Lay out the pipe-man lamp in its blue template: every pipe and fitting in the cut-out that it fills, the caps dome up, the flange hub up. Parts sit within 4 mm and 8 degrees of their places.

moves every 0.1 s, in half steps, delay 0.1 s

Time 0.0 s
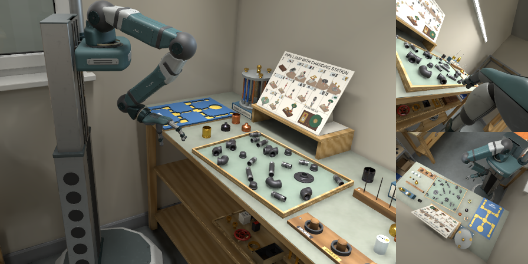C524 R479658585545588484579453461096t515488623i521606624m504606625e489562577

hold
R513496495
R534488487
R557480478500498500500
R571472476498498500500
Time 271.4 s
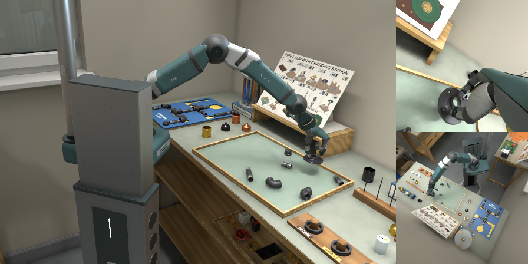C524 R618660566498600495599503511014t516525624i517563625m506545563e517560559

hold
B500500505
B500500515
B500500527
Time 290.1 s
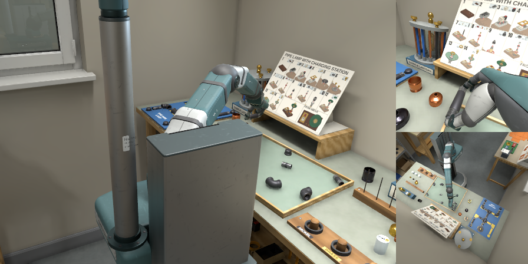C524 R570654649475587543586499551045t515507625i516590628m507545563e522578533

R503536513504504505500
hold
hold
hold
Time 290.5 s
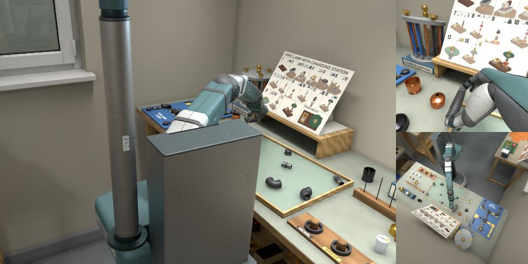C524 R570660652474585546588501548045t515507625i516590628m507545563e524588536

hold
R500500500 B504500500
R500500500 B511500500
R500500503500500500500 B520500500
B529500501
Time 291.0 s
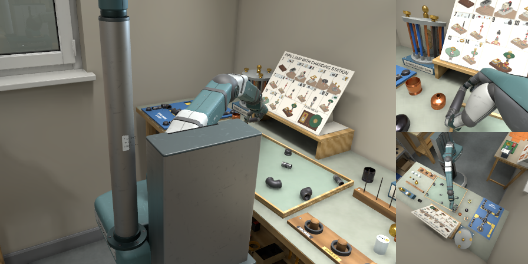C524 R569660653474585546588501548045t515507625i516590628m507545563e523588538

B538500501
B545500501
B551500501
B556500501
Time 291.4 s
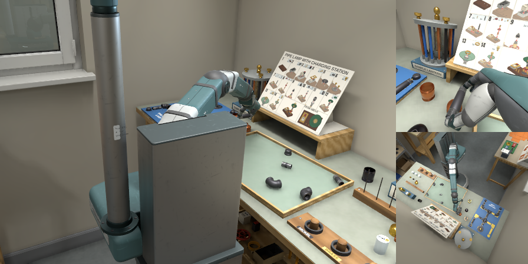C524 R562660667474585546588501548045t515507625i516590628m507545563e515588551

B562500501
B566500501
B569500502
B571500502
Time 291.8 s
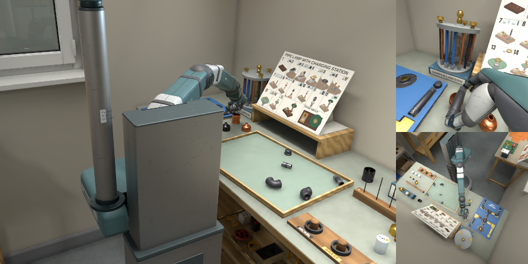C524 R549660689474585546587501549045t515507625i516590628m507545563e502588574

B573500502
B572500501
B571500502
B568500502
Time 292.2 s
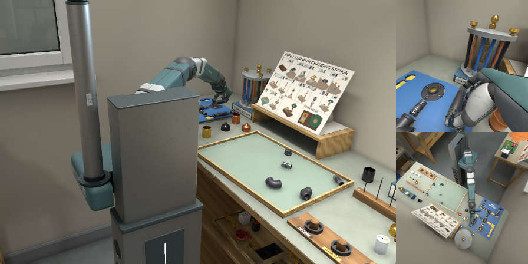C524 R533660717474585546587501549045t515507625i516590628m507545563e487588601

B566500501
R499500498 B561500501
B556500501
B550500501
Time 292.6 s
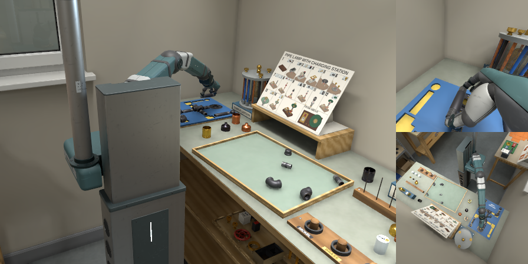C524 R518660741474585545587501549045t515507625i516590628m507545563e473588625

B544500501
B536500501
B528500501
B519500500
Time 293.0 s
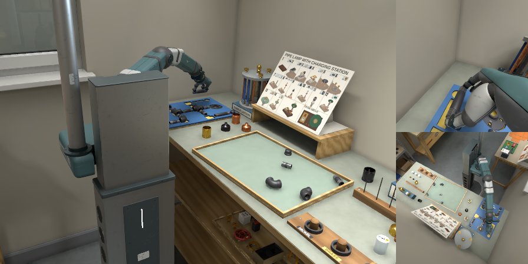C524 R508660758474585545587501550045t515507625i516590628m507545563e463588642

B510500500
hold
hold
hold
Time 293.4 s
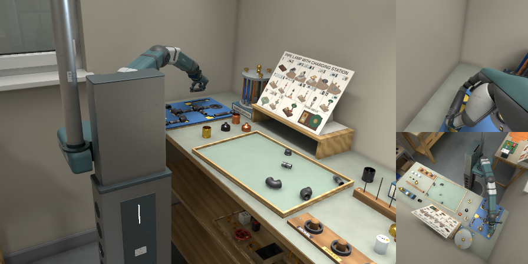C524 R505660763473585545587501550045t515507625i516590628m507545563e460588646

hold
R506522498500502500500
R512544492501504502500
R510554494
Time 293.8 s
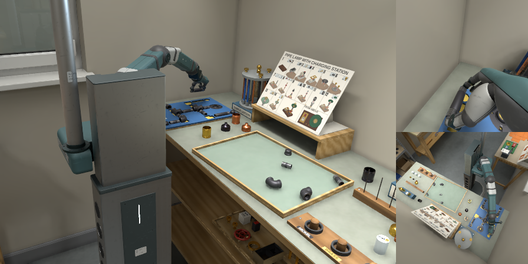C524 R506662762473585546587501549045t515507625i516590628m507545563e461588646

R503550497
R500538500
R499528498
R500514500
